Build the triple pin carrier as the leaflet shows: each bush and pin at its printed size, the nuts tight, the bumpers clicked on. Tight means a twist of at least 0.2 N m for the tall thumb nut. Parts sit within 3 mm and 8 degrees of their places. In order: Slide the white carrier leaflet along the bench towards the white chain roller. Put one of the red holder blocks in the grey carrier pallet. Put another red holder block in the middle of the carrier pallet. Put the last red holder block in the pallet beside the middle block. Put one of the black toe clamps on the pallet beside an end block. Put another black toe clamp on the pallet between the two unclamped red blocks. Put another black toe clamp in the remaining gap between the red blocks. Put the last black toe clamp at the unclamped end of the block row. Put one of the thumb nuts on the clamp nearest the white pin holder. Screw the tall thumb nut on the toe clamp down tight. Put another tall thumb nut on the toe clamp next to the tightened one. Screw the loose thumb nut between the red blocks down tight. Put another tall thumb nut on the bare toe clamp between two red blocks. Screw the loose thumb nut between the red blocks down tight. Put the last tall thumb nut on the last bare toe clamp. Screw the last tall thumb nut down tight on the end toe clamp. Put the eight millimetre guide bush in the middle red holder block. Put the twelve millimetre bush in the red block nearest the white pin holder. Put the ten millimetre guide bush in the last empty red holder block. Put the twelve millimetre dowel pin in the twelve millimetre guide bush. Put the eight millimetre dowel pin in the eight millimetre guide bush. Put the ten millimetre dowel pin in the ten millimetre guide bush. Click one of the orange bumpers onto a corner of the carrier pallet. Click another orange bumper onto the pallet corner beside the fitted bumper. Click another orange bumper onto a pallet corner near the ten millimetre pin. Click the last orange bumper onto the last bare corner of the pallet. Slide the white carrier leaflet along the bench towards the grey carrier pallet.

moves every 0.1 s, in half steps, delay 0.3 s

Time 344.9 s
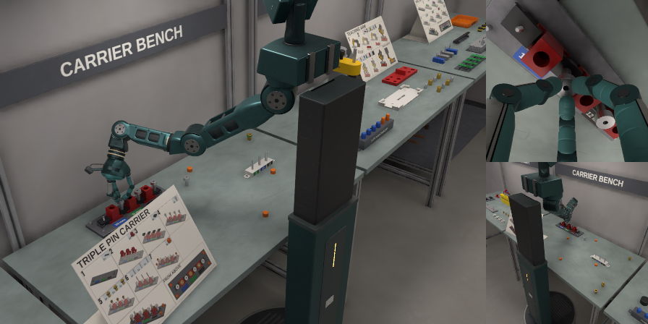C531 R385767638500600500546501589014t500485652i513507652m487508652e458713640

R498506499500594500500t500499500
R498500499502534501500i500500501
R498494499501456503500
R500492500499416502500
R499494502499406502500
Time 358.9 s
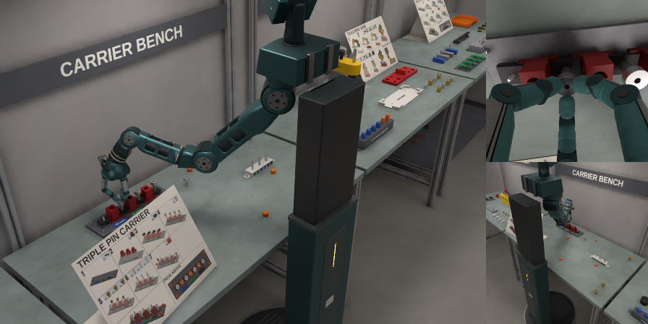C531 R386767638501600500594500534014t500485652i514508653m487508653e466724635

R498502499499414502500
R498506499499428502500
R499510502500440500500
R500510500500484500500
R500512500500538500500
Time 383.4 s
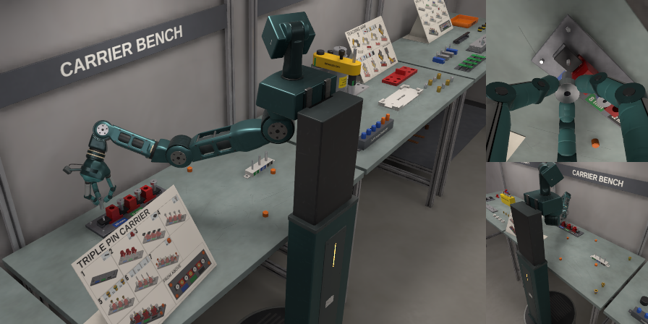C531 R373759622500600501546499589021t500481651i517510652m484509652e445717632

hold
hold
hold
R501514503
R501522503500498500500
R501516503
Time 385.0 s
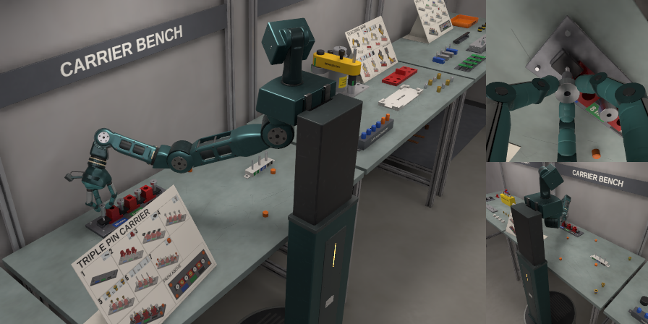C531 R373766622500600501545499589021t500481651i517510652m484509652e445723632

R500510500
R502506501
R502504501
R500506500
hold
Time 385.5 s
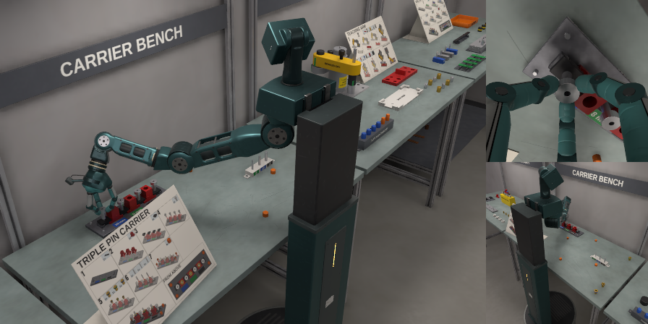C531 R373769622500600501545500589021t500481651i517510652m484509652e446724632

hold
R500502500500534500500
R500502500500566500500
R500502500500578500500
R501502498500580500500t500508497i488493494m512494494
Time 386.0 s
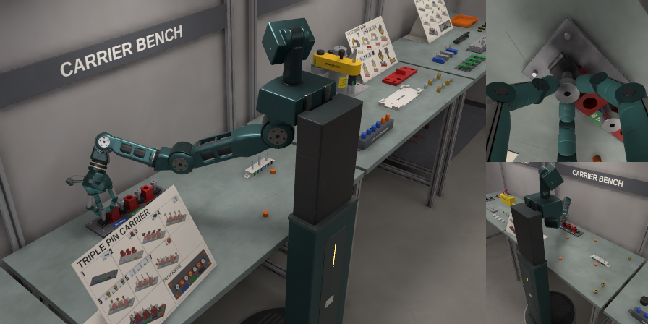C531 R373770622500600501554500584021t500482651i516510652m484509652e447727632

R501502498500580500500t500503499i496498498m504498498
R498502499500572500500t500499500i501500500m499500500
R498500499500544500500t500499500m499501500
R501496498500510500500t500500499m501500500
R500486500500460500500t500500499m500500499
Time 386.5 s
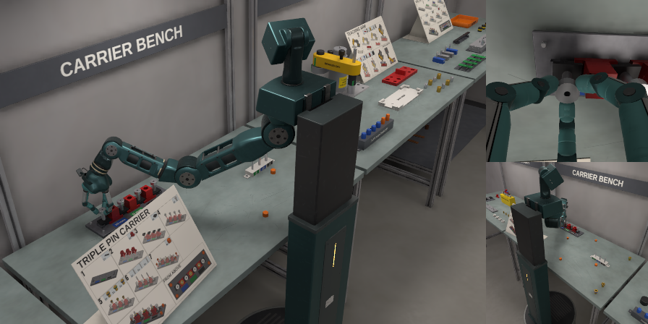C531 R373770622500600500594500533022t500481652i517510652m483510652e451735628

R499476502500418500500t500499501i499500500m502499500
R499478502499402502500t500498501
R501488503499402502500t500502499i494497497m505497498
R499494502499416502500t500509496i487493494m511493494
R498498499500430500500t500504501i497498501m502499501
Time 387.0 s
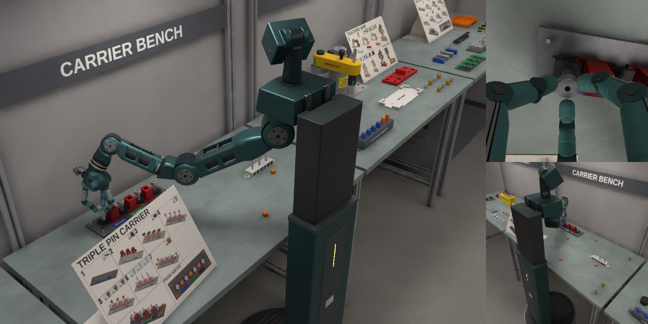C531 R373766622501600500582500558024t500479652i518510652m483510652e449733629

R499500502500438500500
R501498503498458499500t500500502i503502503
R502498501498482499500t500504498i495497498m505497498
Rt500501500i501500500m499500500
hold
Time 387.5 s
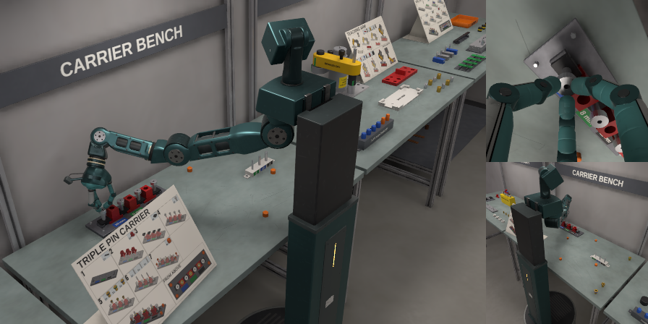C531 R373766622500600500524500597014t500483653i513507652m487507652e443716633

hold
R500506500i501501501m499501501
R500514500500502500500
R499516502500520500500
R500512500500546500500
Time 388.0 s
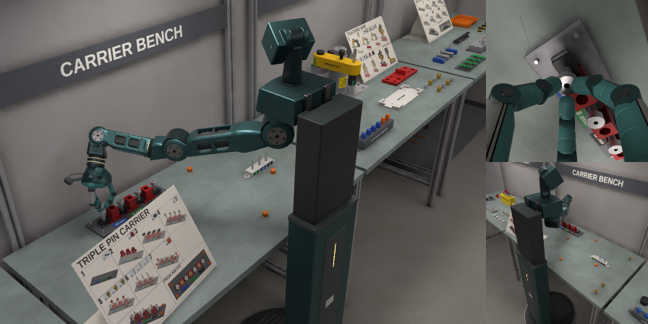C531 R373766622500600500520500598014t500484653i513508652m487508652e442712634

R500514500500562500500
R498514499501576498500
R498514499501590498500t500501500
R498512499500600500500
R499508497500602500500
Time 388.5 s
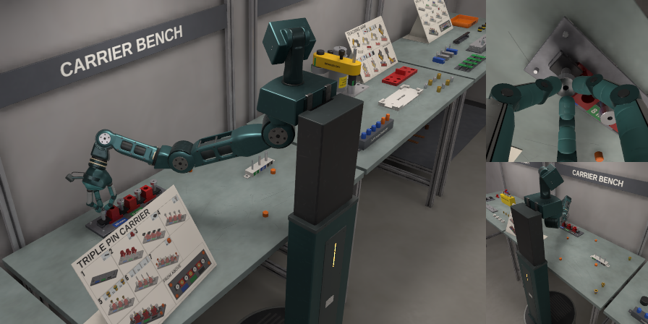C531 R373767623500600500554501584014t500484653i513508653m487508652e445723633

R498502499502550501500
R498496499502468501500
R500494500500414500500i499499499
R499496502500400500500
R499498502499412502500
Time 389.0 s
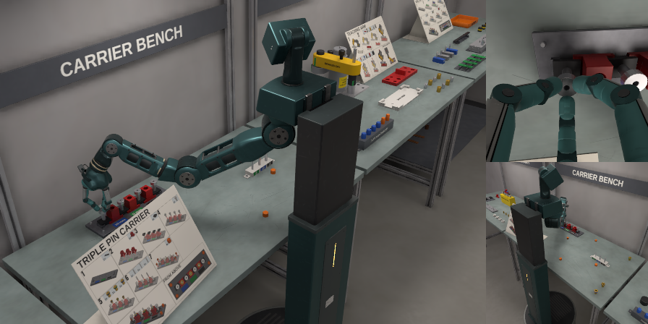C531 R373767622500600500593500536014t500485652i514508653m487508653e450735627

R500502500499430502500
R500508500500440500500
R498508499498452499500
R499510502498494499500t500499500
R499512502500540500500
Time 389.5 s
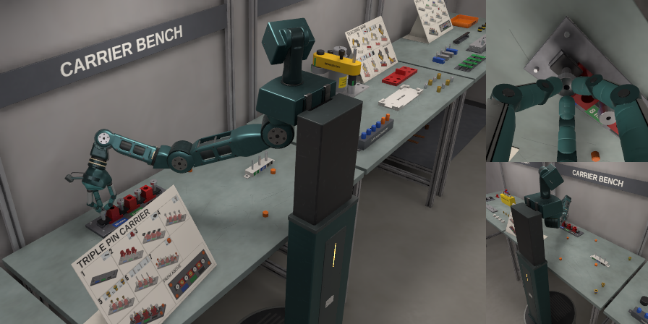C531 R373767622500600500540500592014t500485653i513508652m486508653e445723633

R499514502500562500500i500500501
R498516499501578498500
R498514499501594498500
R500512500500602500500
R500508500500598500500
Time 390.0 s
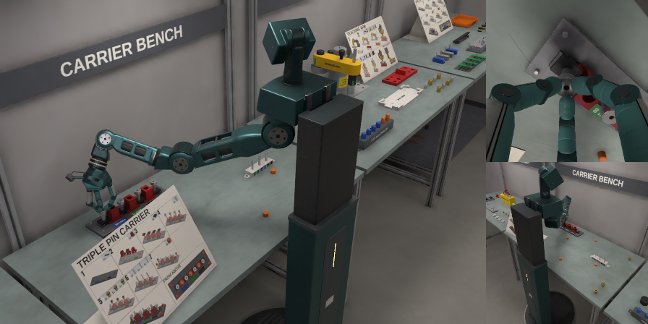C531 R373767623500600500556501583014t500485652i513507652m486508652e446724633

R498502499500534500500
R498496499500454500500m501499500
R498496499500412500500i501501501
R499496502499402502500
R499500502499414502500i500500499
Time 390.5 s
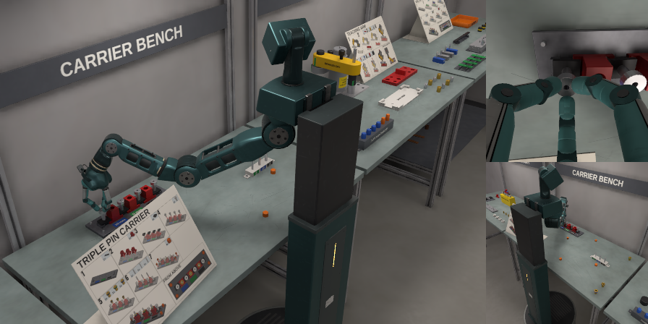C531 R373766622501600500588499547014t500484652i513508653m487508653e449733629

R500504500499432502500
R500506500499442502500
R499508502500458500500
R497510501500504500500m499500500
R497512501500546500500
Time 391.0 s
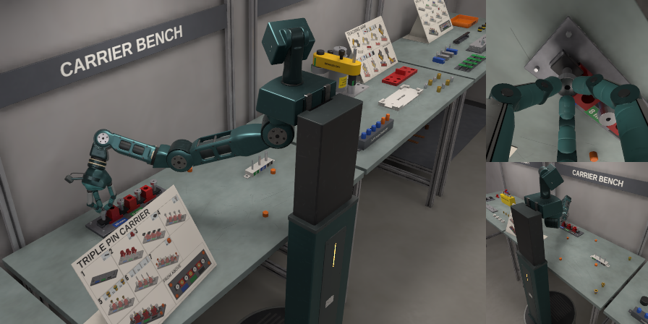C531 R373767622500600500533500595014t500484652i514508652m487507652e444719633

R499514502500564500500
R498514499500582500500i499500501
R498514499500596500500t500501500
R498510499500602500500
R498506499500590500500m499500501
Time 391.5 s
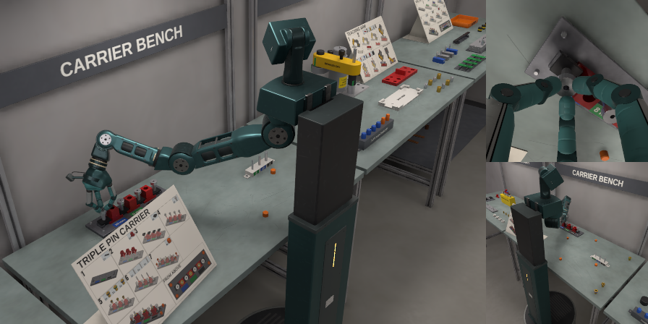C531 R373767623500600500558500581014t500484652i514508652m487507652e446725632

R498500499500520500500
R498494499500442500500m500500501
R497494501500406500500
R499498502499402502500i500500499
R500502500499418502500
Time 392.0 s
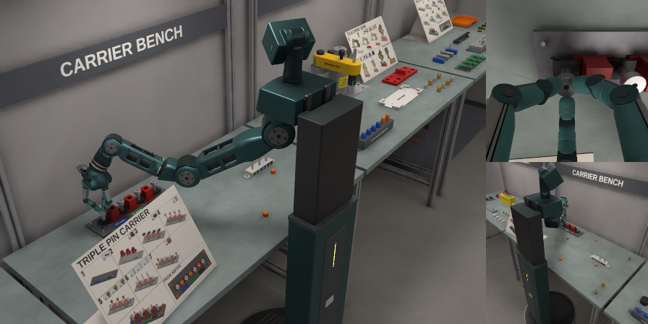C531 R373767622501600500591499542014t500485652i513508653m486508653e450734628

R500504500499436502500
R500506500499444502500m500500499
R497510501500468500500
R497512501500514500500
R499512502500550500500
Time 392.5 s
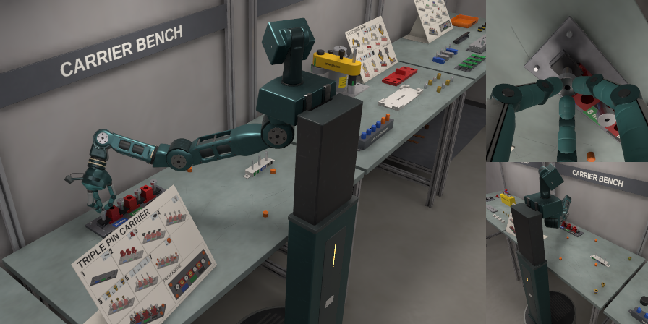C531 R373767622500600500535500594014t500485652i514508652m487508653e445721633

R500514500500568500500t500499500i500500501m501499500
R500514500501586498500
R500514500501598498500m501499501
R500510500500604500500
R500506500500578500500
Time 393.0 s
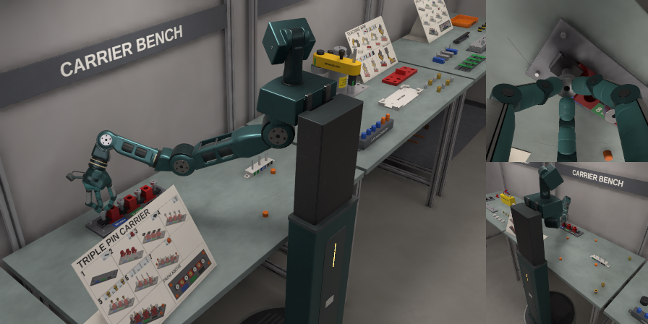C531 R373767622499600500561500579014t500485652i513507652m486508652e446726632

R498500499500502500500
R498496499500432500500i501501501m501499500
R497496501499404502500
R499496502499404502500
R499500502499422502500i500500499m500500499
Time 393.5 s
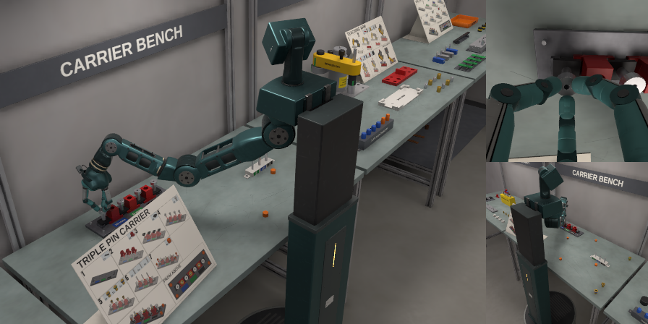C531 R373767622501600500589499545014t500484652i513508653m487508653e450734628

R500506500499438502500
R499508502500444500500
R497508501500476500500
R497510501500524500500
R500514500500554500500
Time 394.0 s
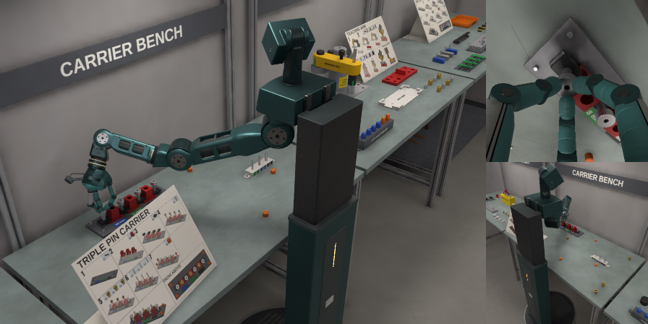C531 R373767622500600500528500596014t500484652i514508652m487508652e443717633

R500514500500572500500m500500501
R498514499500588500500t500501500
R498512499500600500500
R498508499500604500500
R498504499500564500500
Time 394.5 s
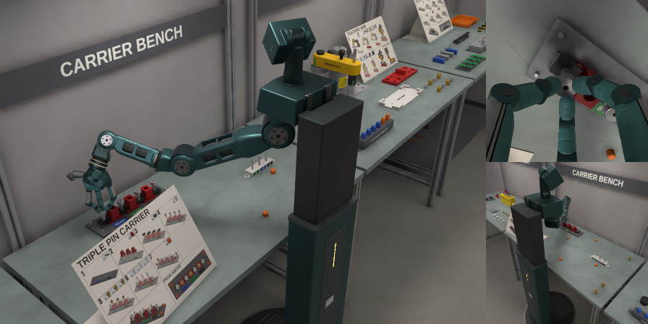C531 R373767623500600500564500577014t500484652i514508652m487508651e447726632

R498498499500484500500m500500501
R498494499500424500500m500500501
R497496501500402500500
R499498502499408502500
R500502500499426502500
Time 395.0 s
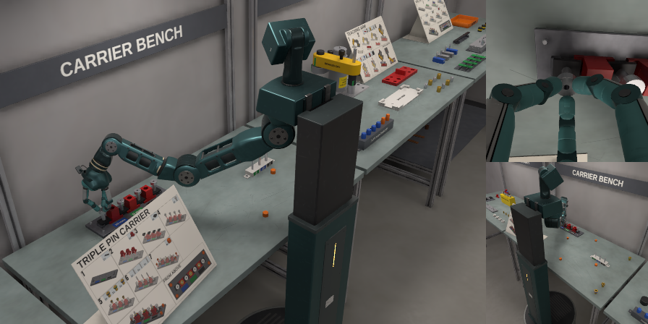C531 R373767622501600500587500549014t500485652i514508652m487508653e450734628

R500506500499438502500m500500499
R499508502499446502500
R497510501500486500500
R497512501500534500500
R500514500500558500500i500500501
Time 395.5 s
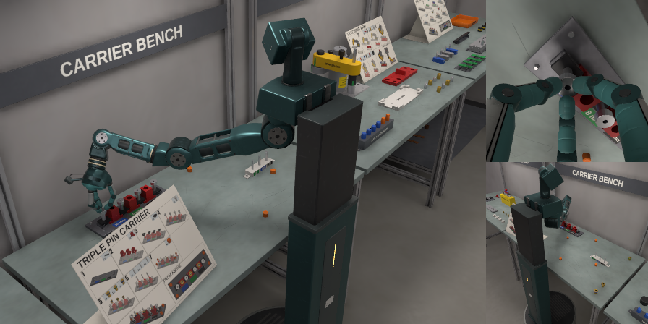C531 R373767622500600500531500595014t500485652i514508652m487508652e444720633

R500514500501574498500
R500514500501592498500t500499500m500500501
R500512500500602500500
R500508500500604500500
R498506499500576500500
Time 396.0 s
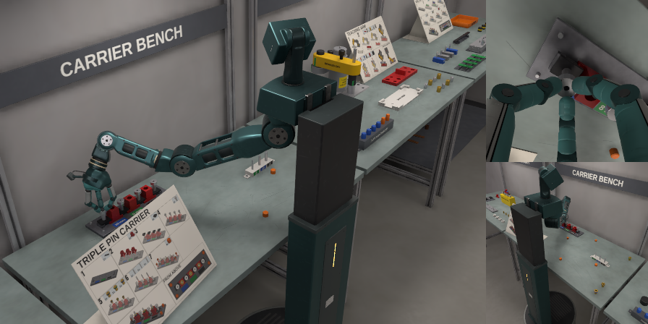C531 R373767623500600500567500575014t500485652i513508652m486508652e447727632

R498506499500536500500
Rm501500501
hold
Rt500501501
R498504499502474501500
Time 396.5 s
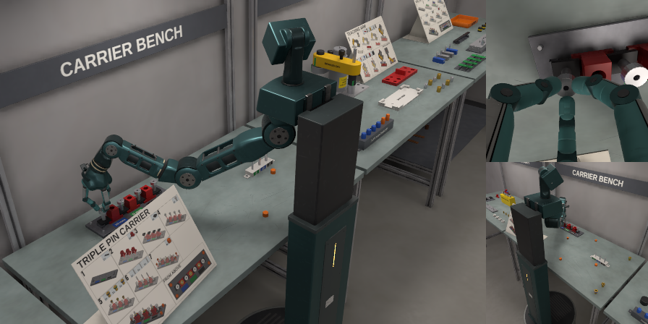C531 R373767623500600499598500520014t500484652i513507652m486508652e451735626

R498498499502432501500t500501500
R497496501500406500500
R499496502497400501500
R499498502497412501500
R500502500499430502500m500500499
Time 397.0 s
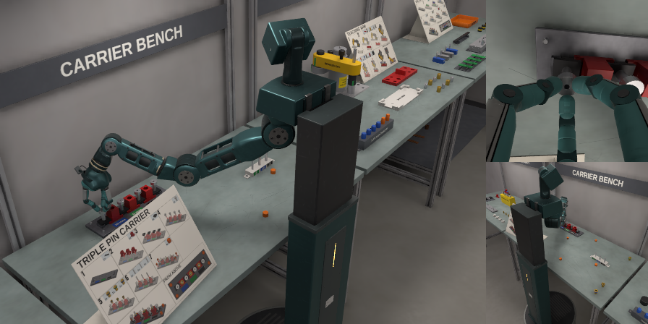C531 R373767622501600501586499552013t500485653i513508653m487507653e450733628

R500506500499440502500
R497508501500452500500
R497510501500494500500t500499500
R500512500500540500500
R500514500500562500500
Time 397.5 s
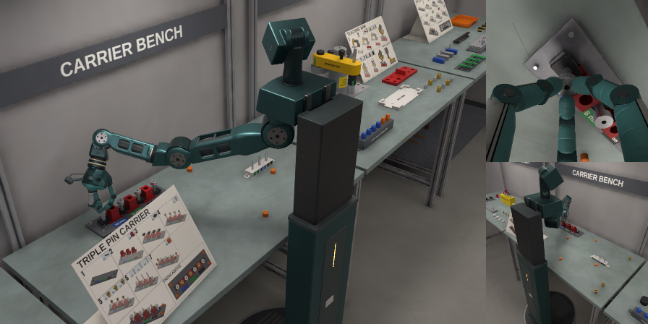C531 R373767622500600500527500596013t500485653i513507653m487508652e443715633

R500516500498578499500
R500516500499594497500
R500512500501602498500
R500508500500598500500
R498502499500534500500
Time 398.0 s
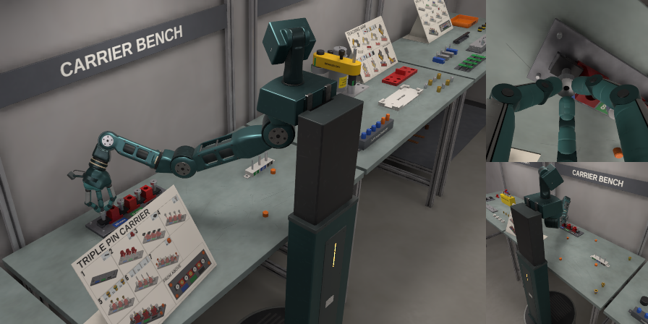C531 R373767623500600500570501572014t500485652i513507652m486508652e447728632

R498496499500454500500i501501500
R500494500500412500500
R499496502499402502500
R499500502499414502500
R498504499499432502500
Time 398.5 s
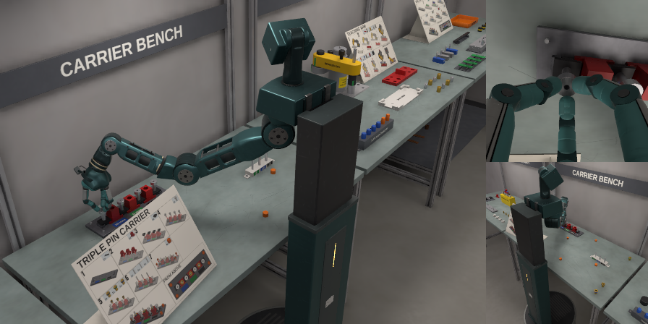C531 R373767622501600500578499562014t500485652i514508652m487508652e448731630

R498506499499442502500i499500500
R499508502500460500500
R499510502500504500500
R499512502500546500500
R499516502500566500500
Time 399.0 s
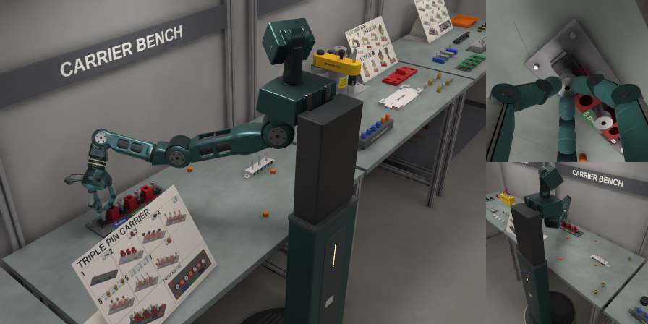C531 R373767622500600500529500596015t500485652i514508652m486508652e444718633

R500514500500582500500
R500514500501596498500
R498510499501602498500t500501500m500500501
R498506499500590500500i500500501
R498500499499518502500
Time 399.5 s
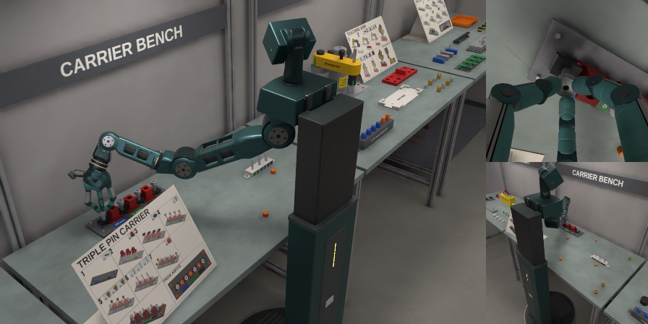C531 R373767623500600500572500569014t500484653i513508652m487508652e447729631

R498496499502442501500m500500501
R497496501502406501500
R497496501499402502500
R499500502497418501500
R500504500499436502500i500500499m500500499
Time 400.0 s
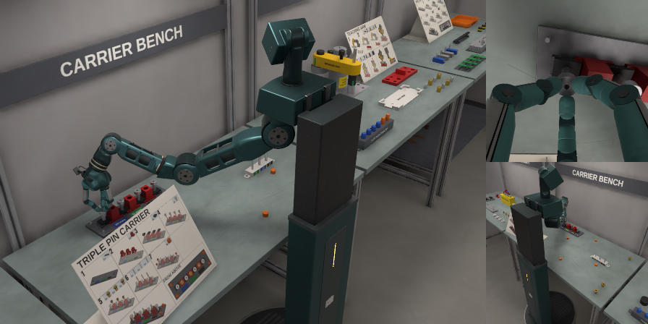C531 R373767622501600501575499566014t500485653i513508653m487508653e448730630

R500508500499444502500
R499510502500466500500
R499512502500514500500
R497512501500552500500
R500514500501568498500i500500501
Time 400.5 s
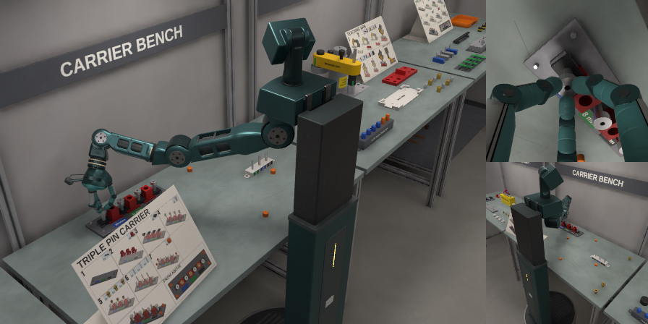C531 R373767622499600500528500596014t500485653i513508652m487508652e444718633

R500514500501584498500
R500514500500598500500
R500510500500604500500t500499500
R500506500500580500500m501500501
R498500499500502500500i501501501
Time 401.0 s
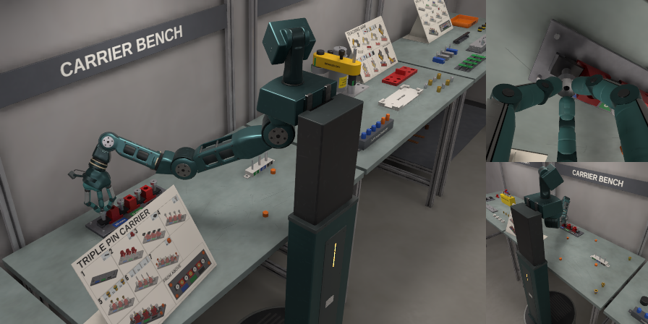C531 R373767623500600500575500567014t500485653i513507652m486508652e448729631

R500496500500432500500
R499496502500404500500
R497496501499404502500t500501500
R498500499499422502500
R500506500499438502500
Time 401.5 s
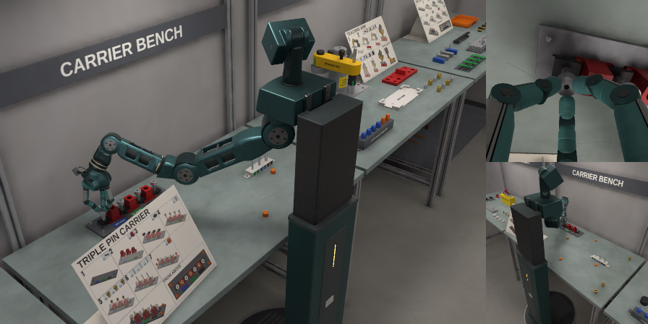C531 R373767622501600500573499568014t500484653i514508653m487508653e448730630

R499508502500444500500i500500499m500500499
R499510502500476500500
R499512502498524499500
R499514502498554499500
R500514500500572500500
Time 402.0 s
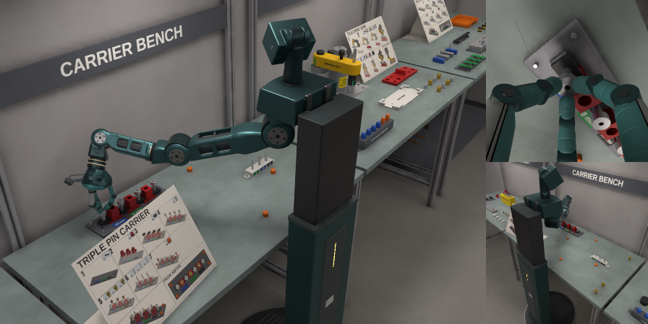C531 R373767622500600500526500596014t500485653i514508653m487508652e443716633

R500514500501588498500i500500501
R498512499501600498500m500500501
R498510499501604498500t500499500
R498504499500566500500
R498498499502484501500m500500501
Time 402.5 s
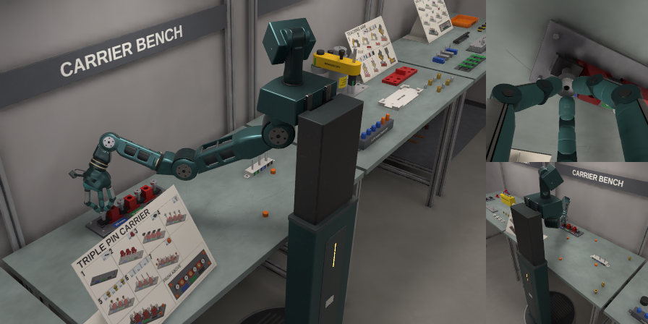C531 R373767623500600499577500564014t500485653i513508652m487508652e448730631

R500496500502424501500
R499496502499402502500
R499498502499406502500t500501500
R500502500499422502500
R498506499498434499500
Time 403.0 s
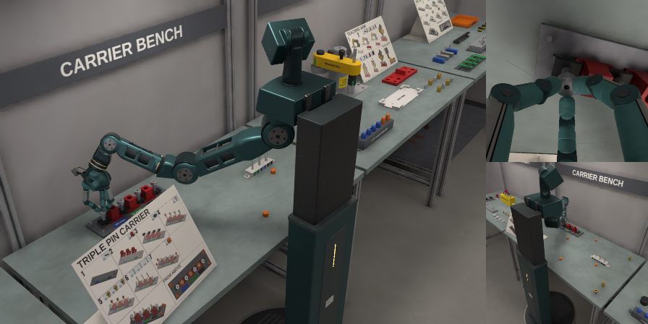C531 R373767622501600501577499564015t500484653i513508653m486508653e449732629

R497508501498452499500
R499512502500498500500m500500499
R499514502500542500500
R500516500500562500500
R500516500500580500500m501499500
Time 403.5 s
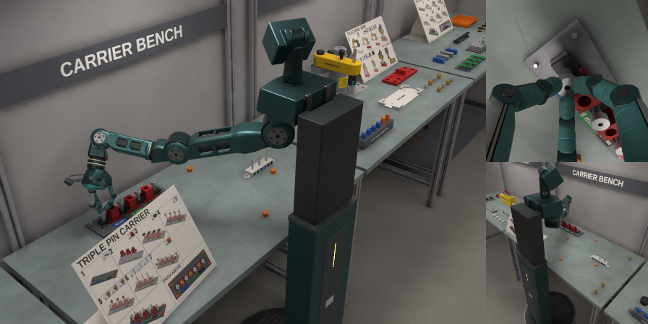C531 R373767622500600500530500595014t500485652i513508653m486508653e443717633

R500514500501596498500
R500512500501602498500m502499500
R500508500500594500500t500499500
R500502500500526500500m502499500
R500496500500448500500
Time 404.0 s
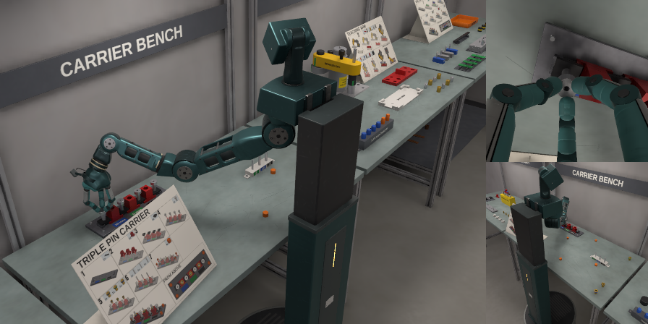C531 R373767623500600500583500556014t500485652i513507652m486508652e449731630

R499496502500410500500i501500500
R499496502499402502500
R500500500499414502500t500501500
R498504499499430502500m500500499
R497508501500438500500m499500500
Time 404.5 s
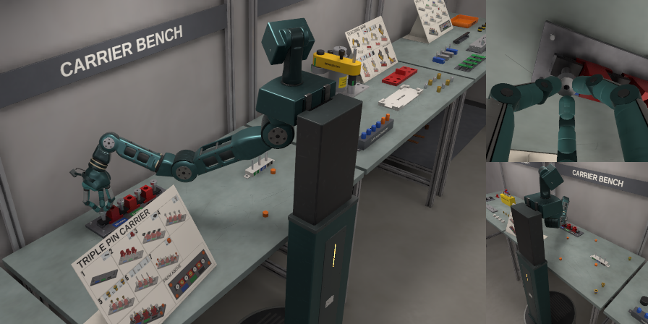C531 R373767623501600500564499577014t500484653i514508653m487508653e447728631

R499508502500454500500i499500500
R499508502498480499500
hold
R499508502500500500500m501500501
Rt500499500
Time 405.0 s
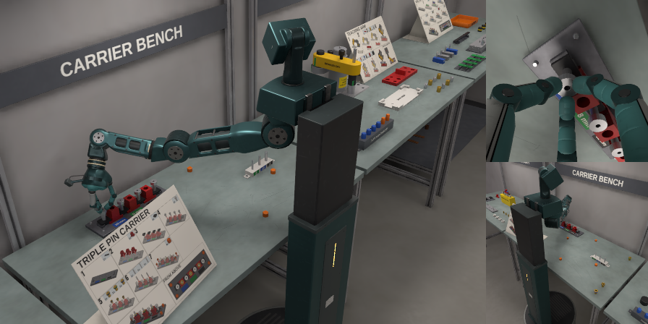C531 R373767622500600500521500598014t500485652i514508652m486508652e442713633

hold
hold
R497510501500518500500
R497512501500544500500t500501500i499499500
R500514500500560500500
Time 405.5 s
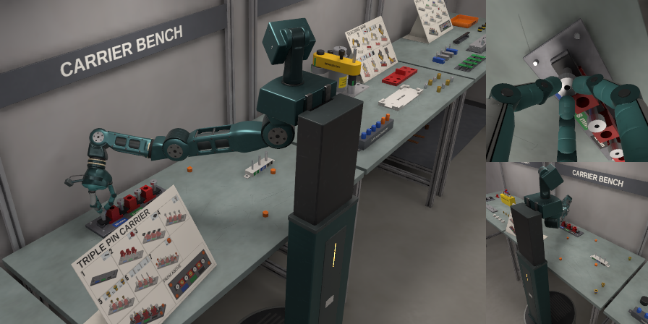C531 R373767622500600499520501598015t500484652i514508653m487508653e442712634

R499516497501572498500
R499516497501588498500
R499514497500600500500
R499510497500604500500i501500500
R496504499502564501500
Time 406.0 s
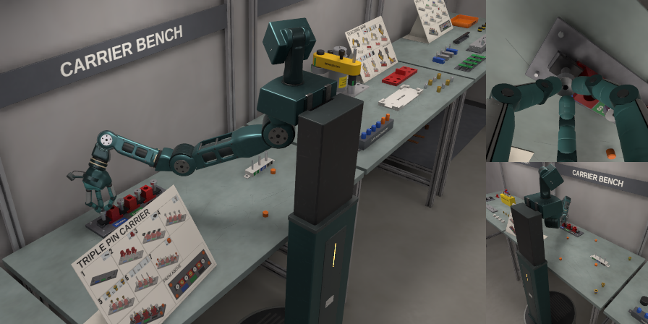C531 R373767623500600500564500577013t500485653i513507653m487507652e446726632

R496498499502484501500
R498496499502424501500m499500500
R499496502499402502500
R499498502499406502500
R499502502499422502500
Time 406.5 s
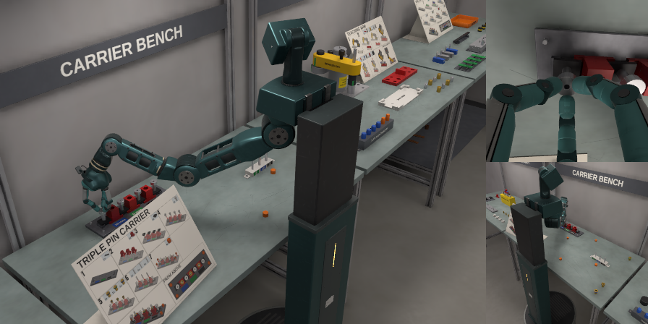C531 R373767622501600500587499548014t500485652i513508653m487507653e450734628

R498506499500434500500
R498508499500452500500
R499510502500498500500
R499512502498542499500
R499514502498562499500m501500500
